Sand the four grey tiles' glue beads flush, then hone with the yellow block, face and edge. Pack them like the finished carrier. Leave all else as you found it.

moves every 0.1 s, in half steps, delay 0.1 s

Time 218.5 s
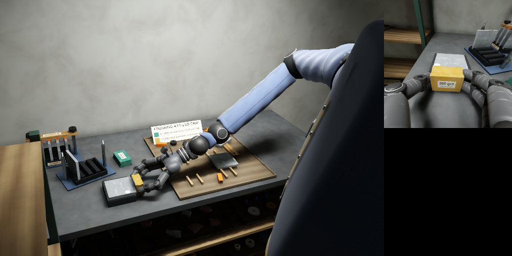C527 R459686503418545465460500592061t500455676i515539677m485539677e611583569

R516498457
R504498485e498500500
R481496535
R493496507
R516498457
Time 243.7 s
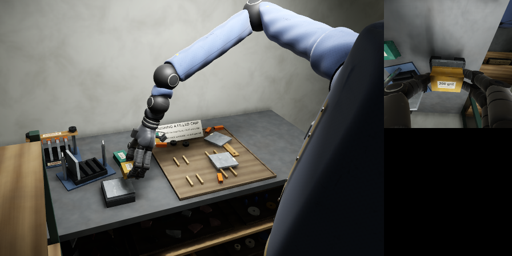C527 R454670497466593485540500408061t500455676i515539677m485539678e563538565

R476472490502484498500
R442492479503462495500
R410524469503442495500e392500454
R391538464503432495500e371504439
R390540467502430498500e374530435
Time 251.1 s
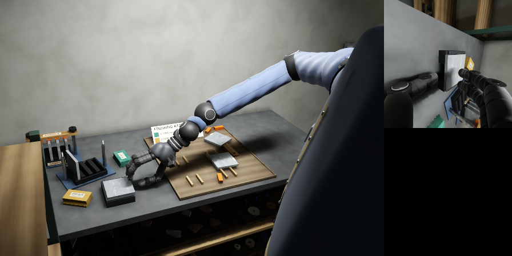C527 R458683500430564470441424475045t500465677i515533678m485533678e610585569

hold
R486504490
R473510484e467510497
R467512481e461508498
R469508483e465512495
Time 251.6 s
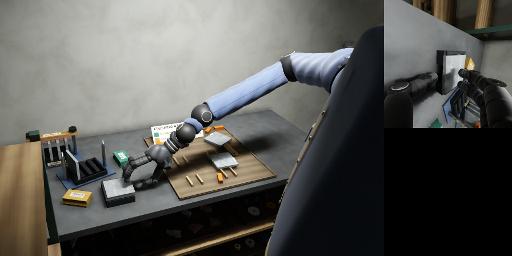C527 R453686498430564470441423475045t500465677i515533678m485533678e604587569

R473504484
R478496487500498500500
R485486494493490497500
R492474499485480494500
R494472503480474491500
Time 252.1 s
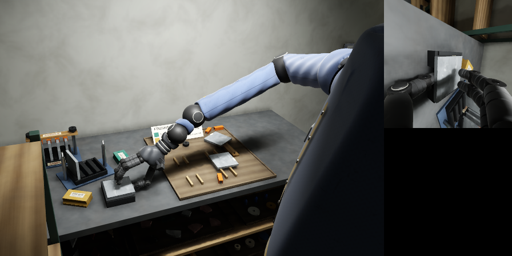C527 R448684496434564461441423475046t500464677i515533678m485533678e599587569

R493474505478470491500
R489476510476470492500
R490478514476470490500t500501499
R488478516476470492500e441488495
R486480516476468492500
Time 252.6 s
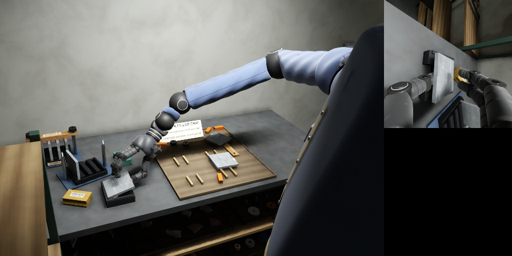C527 R446679499455556430442423475046t500464677i515533678m485533678e589583568

R485480519477468494500
R483480519477470494500t500502499
R482482517477470495500
R482480515479470495500t500503500
R489486508485482496500t500503500
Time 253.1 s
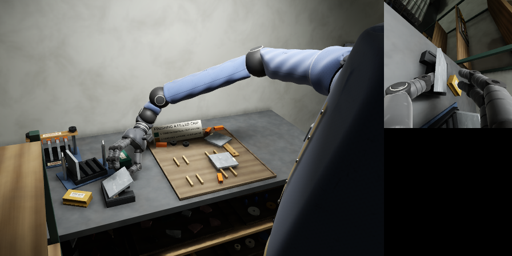C527 R442675503477542412444421476046t500464676i515533678m485533678e566581563

hold
R504496497500498500500
R504494497t500502500
hold
hold
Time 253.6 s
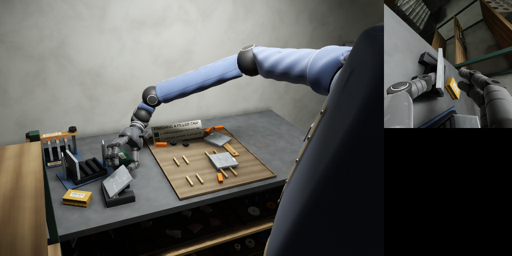C527 R442674504480540411445420476045t500466676i515533678m485533678e563581562

Rt500501500i500496500m500497500
Rt500499500m500496500
Ri500496500
Ri500496500m500496500
Ri500496500m500496500
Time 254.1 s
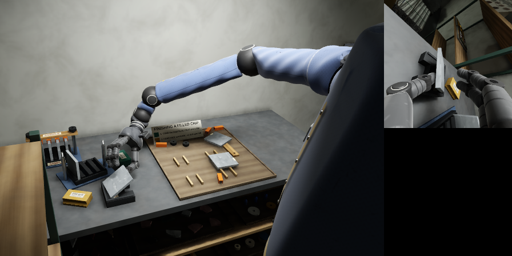C527 R442674503480540411444420476042t500464677i515528678m485529678e563581562

Ri500496500m500496500
Ri500496500m500496500
Ri500496500m500496500
Ri500496500m500496500
Ri500496500m500496500
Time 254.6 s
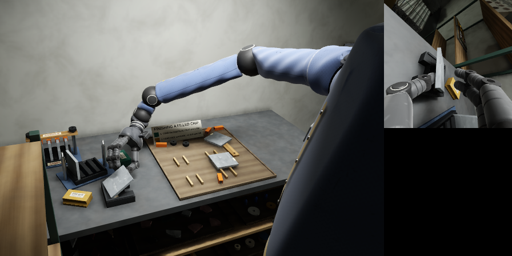C527 R442674504480540411444420476036t500464677i515522678m485523678e563581562

Ri500496500m500496500
Ri500496500m500496500
Ri500496500m500496500
Ri500496500m500496500
Ri500496500m500496500
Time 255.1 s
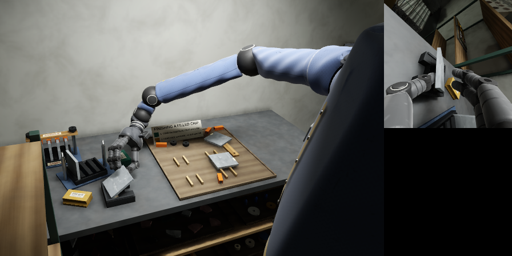C527 R442674504480540411444420476030t500464677i515516678m485517678e563581562

Ri500496500m500496500
Ri500496500m500496500
Ri500496500m500496500
Ri500496500m500496500
Ri500496500m500496500
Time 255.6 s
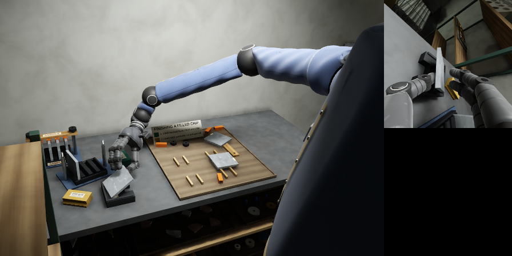C527 R442674504480540411444420476025t500464677i515511678m485512678e563581562

Ri500496500m500496500
Ri500496500m500496500
Rt500504499i500499499m500499499
Rt500513497i500493497m500493497
Rt500524493i500486493m500486493
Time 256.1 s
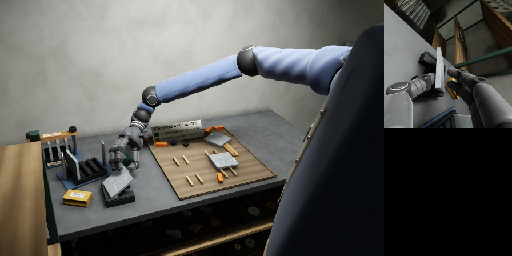C527 R442674503480540411444420476012t500470675i515505676m485506676e563581562

Rt500529489i500481490m500481490
Rt500522491m500485492
Rt500524490i500482491m500482491
Rt500523491m500482492
hold
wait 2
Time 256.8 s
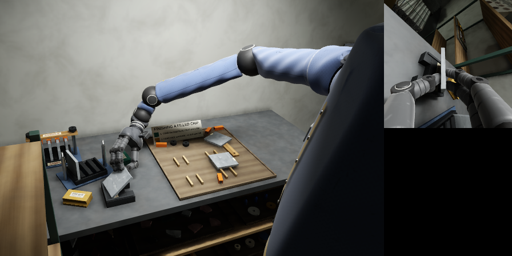C527 R442674504480540411444420476004t500475674i515501675m485502675e563581562

R499482496
R499468496
R500460498
R500458500
R496462499503498506500
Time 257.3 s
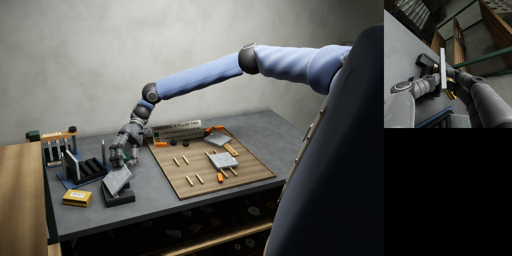C527 R442668504480541411444420476004t500475674i515501676m485502676e565578564

R490470498510496515500
R488476498528492534500e508458511
R488478498542486550500e518442513
R490480500549480557500e518438511
R486484498553476556500e509440507
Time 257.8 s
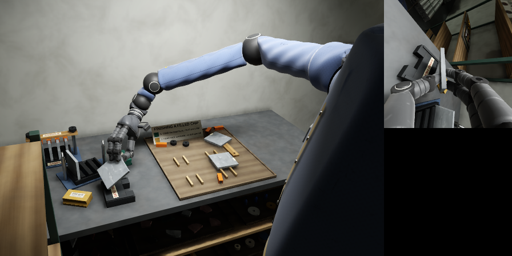C527 R438662504472556422478417449004t500475674i515501676m485502676e569565567

R482488499555474552500e497440505
R482488499558470548500e492442499
R482488499559468543500e485440496
R481490497561466541500
R481488497560462537500
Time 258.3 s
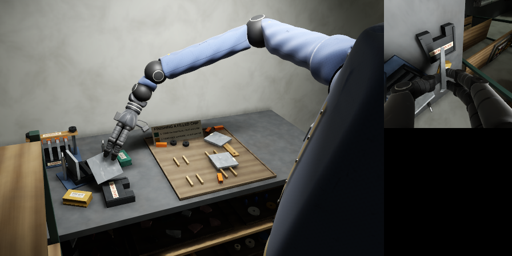C527 R433661505462575445525451416004t500475674i515501676m485502676e567548566

R483488497562460531500
R481488497565460526500
R479490495566458522500e445436472
R479490497566456518500m500482489e440448469
R479490497565456512500e445472472
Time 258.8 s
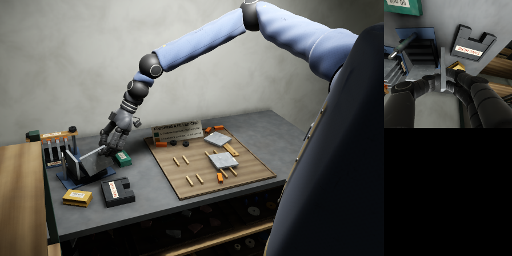C527 R427659506455587481567518428004t500475674i515501675m485502676e555533560

R481490495566454508500
R481492495567454504500e427474459
R479490495568454497500e420482454
R479494495567456491500e410480443
R479494495567456488500t500524490m500483491e408492440
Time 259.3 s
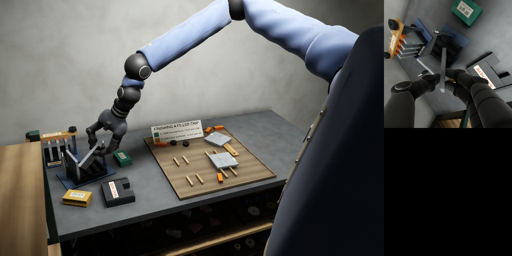C527 R422658507454588512586547479004t500475675i515501675m485501675e536525549

R479494495566456484500e407496434
R479494495565458478500e406506430
R479494495565460474500e400508418
R483498495564462468500e402522416
R485502494560466466500e405524412
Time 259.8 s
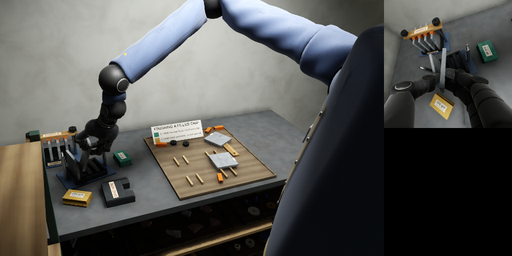C527 R415657509459578548588518544004t500475675i515501675m485501675e512525530

R489516496543478475500
R491522497524488486500
R497518496513496492500
R500508498
R501502496502500500500
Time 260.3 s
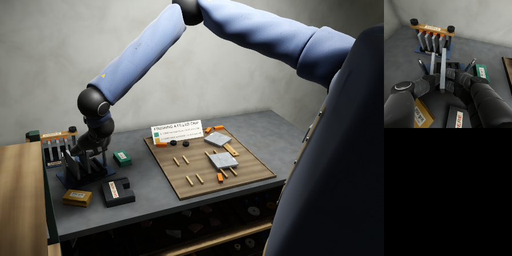C527 R413661509463571560582495557004t500475675i515501675m485501675e501529518

hold
hold
hold
R488498514507494509500
R476500530513488516500
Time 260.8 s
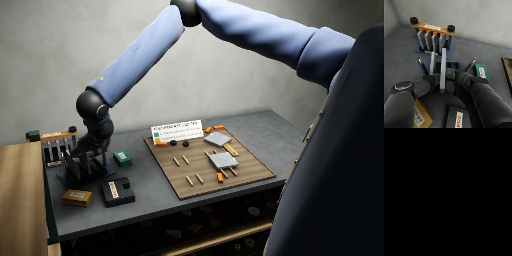C527 R412661510460569561581496558004t500475675i515501675m485501675e501529518

R482510527510492513500e512540524
R492520515505496507500e515556530
R499524504e509548521
R502518498
R503516493
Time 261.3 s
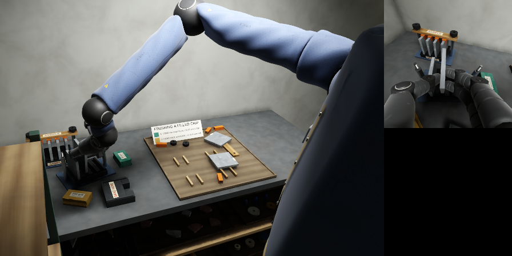C527 R409666515454564562579498561004t500475675i515501675m485501675e503538523

R503516495500498502500
hold
R502498500500500502500
hold
hold
